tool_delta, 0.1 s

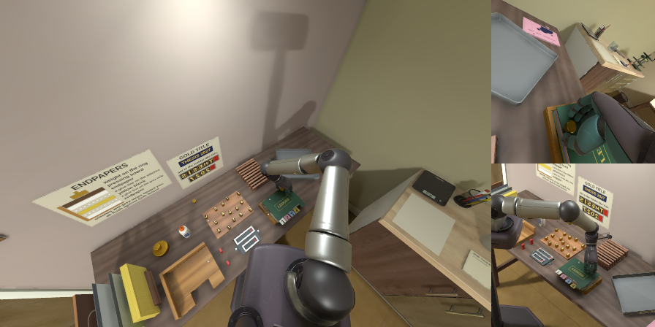R 225 887 496, 0 100 0, 99 0 -12, 31, tips 15 23 124, 22 70 125, 4 70 126, -13 70 122, -28 72 109. Base. Camera 973, 0 79 61, 100 0 0

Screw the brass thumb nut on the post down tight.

R499499500500500436501t500500500i500500500m500499500r500499500l500500500 B500500500
